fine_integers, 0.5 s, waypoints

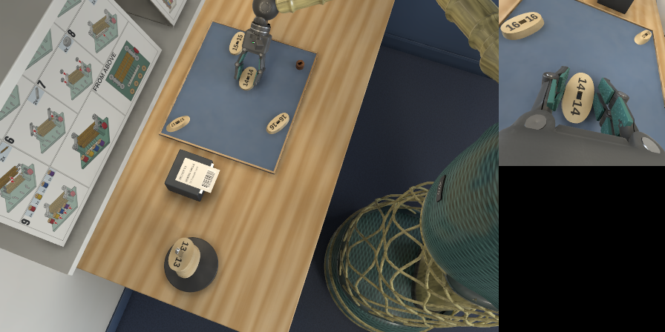R 768 -334 39, 4 70 -71, 100 -4 1, 53. Base. Camera 527 401 1369, 10 -31 -95, -95 -30 0
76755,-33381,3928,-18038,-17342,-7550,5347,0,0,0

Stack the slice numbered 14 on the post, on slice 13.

76685,-31573,8882,-18046,-17348,-7547,4511,25,-4,0
